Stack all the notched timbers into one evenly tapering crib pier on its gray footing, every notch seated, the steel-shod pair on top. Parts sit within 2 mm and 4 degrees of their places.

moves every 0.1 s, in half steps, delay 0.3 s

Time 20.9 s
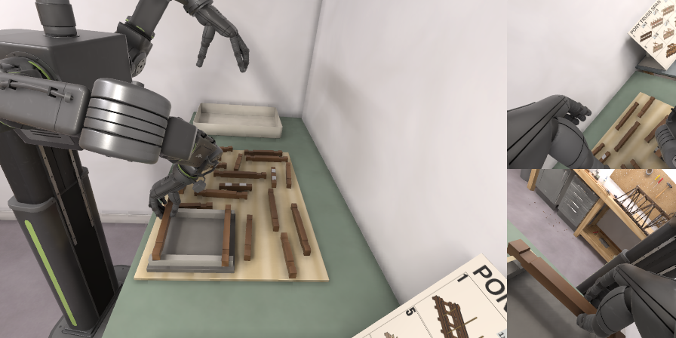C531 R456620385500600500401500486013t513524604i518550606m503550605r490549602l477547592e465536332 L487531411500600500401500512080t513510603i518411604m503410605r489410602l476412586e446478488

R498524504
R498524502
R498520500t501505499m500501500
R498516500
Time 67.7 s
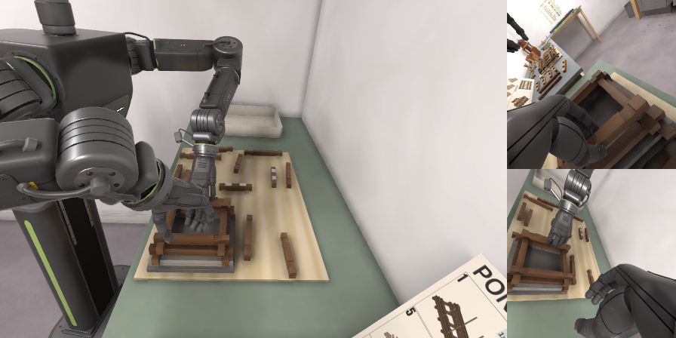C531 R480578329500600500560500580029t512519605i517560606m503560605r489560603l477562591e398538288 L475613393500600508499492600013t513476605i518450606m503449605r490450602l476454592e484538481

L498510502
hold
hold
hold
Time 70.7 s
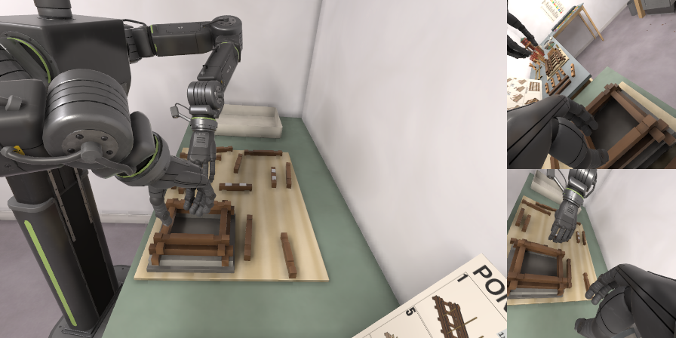C531 R481566329500600500560500580029t512519605i517560606m503560605r489560603l477562591e398526288 L475593394500600510498490599028t513482605i518440606m503441605r490440603l477438591e483519482

R498440504e502440500 L498440502e500442500
R498442504e502442500 L498442502e500444500
R498446504e502446500 L498448504e500448498
R498448502e502448500 L498450504e500450498
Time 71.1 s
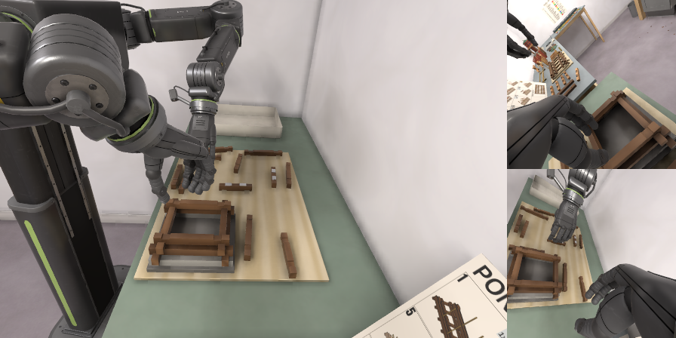C531 R481556329500600500560500580029t512519605i517560606m503560605r489560603l477562591e398516288 L475583394500600510498490599028t513482605i518440606m503441605r490440603l477438591e483509482

R498448502e502448500 L498450502e500450500
R498450502e502450500 L498452502e500454498
R498454504e502452500 L498454502e500456498
R498460504e502456500 L498460502e502460498
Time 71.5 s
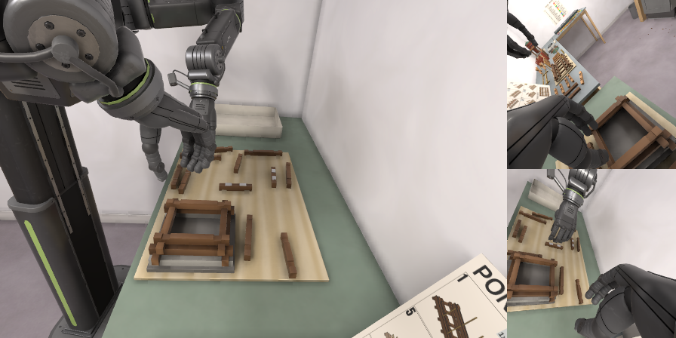C531 R481547329500600500560500580029t512519605i517560606m503560605r489560603l477562591e398508288 L475574394500600510498490599028t513482605i518440606m503441605r490440603l477438591e483501482

R498470504e502458500 L498470504e502466498
hold
hold
hold
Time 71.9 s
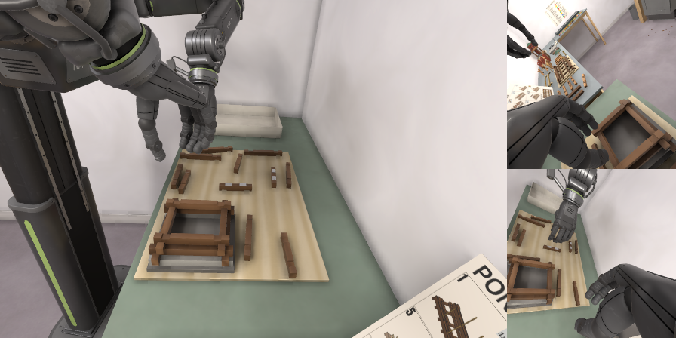C531 R481540329500600500560500580029t512519605i517560606m503560605r489560603l477562591e398501288 L475567394500600510498490599028t513482605i518440606m503441605r490440603l477438591e483494482

hold
L522492509500486500500t500499500i499501500r500501500
L549490517498472500500
L586496531498452500500
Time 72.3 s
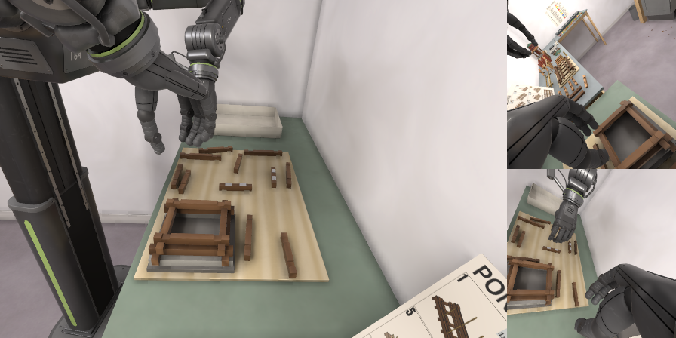C531 R481539329500600500560500580029t512519605i517560606m503560605r489560603l477562591e398499288 L475566394500600510498490599028t513482605i518440606m503441605r490440602l477438591e483493482

L614508543498436500500
L629522553498426500500e494520536
L631532559498420498500e494522534
L627538565498416498500
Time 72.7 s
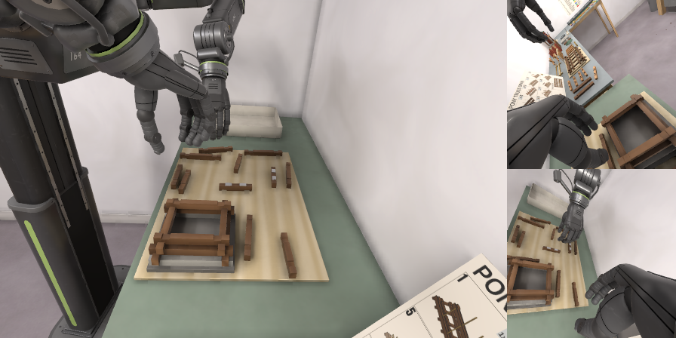C531 R481539329500600500560500580029t512519605i517560606m503560605r489560603l477562591e398499288 L486565397498600509476491597027t513481605i517441606m503441605r490441602l477438591e482494487

L618540569498416496500
L610542574498416496500
L600544578498416496500
Re504496500 L591548583498414496500e497540510
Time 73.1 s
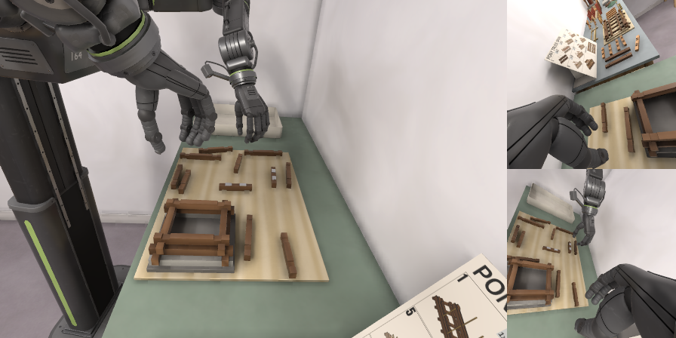C531 R481539329500600500560500580029t512519605i517560606m503560605r489560603l477562591e398499288 L507571407494600506436491576027t513481605i517441606m503441605r490441602l477438591e482498492

L581550587500414496500e498536506
L571550588500414496500
L563550592500416496500
L553552597500416494500
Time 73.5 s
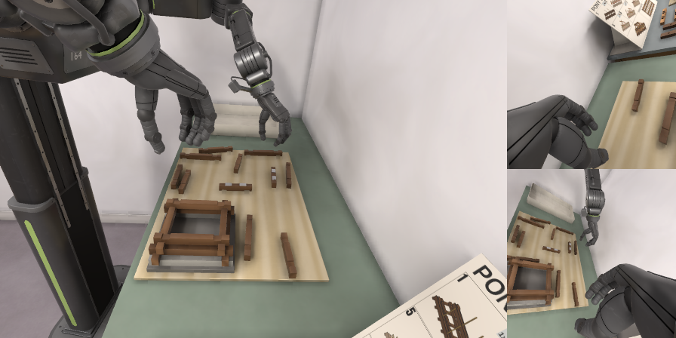C531 R481539329500600500560500580029t512519605i517560606m503560605r489560603l477562591e398499288 L523579419493600502408493539027t513481605i517441606m503441605r490441602l477438591e481504494

L544552601500414494500
L534554606502414496500e496538498
L526554610502414496500e496534498
L516556613502416496500e494534502
